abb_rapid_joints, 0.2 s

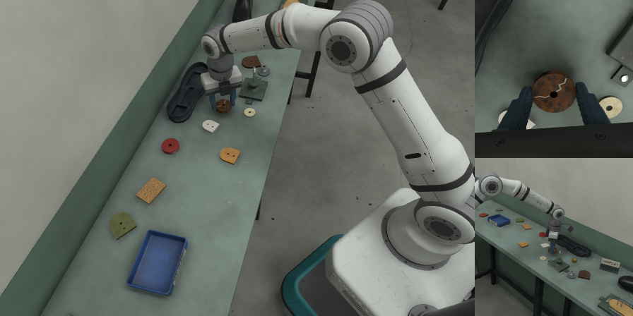R joints -12 45 77 0 59 30, 689 133 29, -1 0 -100, -30 -95 1, 51. Torso joints 444. Camera 105 509 736, 46 -33 -82, -60 -80 -1
MoveAbsJ [-12.0,44.5,76.7,-0.2,59.1,29.7], vmax, fine, tool0;
g_MoveTo 51.4;
Set_torso [443.7];

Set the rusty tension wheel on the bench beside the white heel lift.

MoveAbsJ [-12.0,45.4,77.2,-0.2,57.7,29.7], vmax, fine, tool0;
g_MoveTo 46.9;
